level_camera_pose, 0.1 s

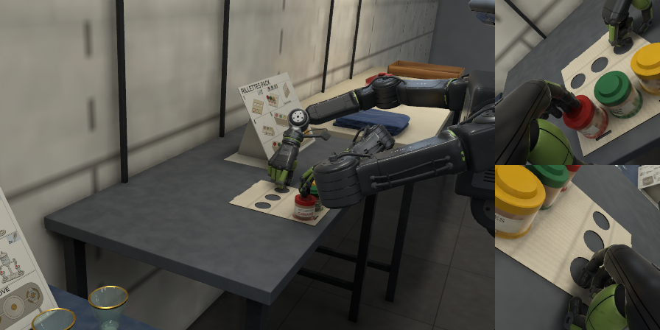R 153 611 1496, 0 100 1, -45 1 -89, 4, tips 18 35 106, 18 65 107, 6 44 74, -10 40 66, -21 39 60. L 232 534 1266, -10 99 4, 88 11 -45, 79, tips 15 0 124, 21 -93 125, 5 -94 125, -12 -94 122, -28 -95 107. Base. Camera 1427, 2 34 94, 100 -5 0
R538653624500600501455501411004t500500500i500500500m500500500r500500500l500500500 L558634566490599504588511455079t500500500i500500500m500500500r500500500l500500500 B500500500

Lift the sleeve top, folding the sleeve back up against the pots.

R538653623501600501455501411001t501503497i501494498m500500498r500500497l500500498 L558634566492600504588509454079t500501500m500499501l500500499
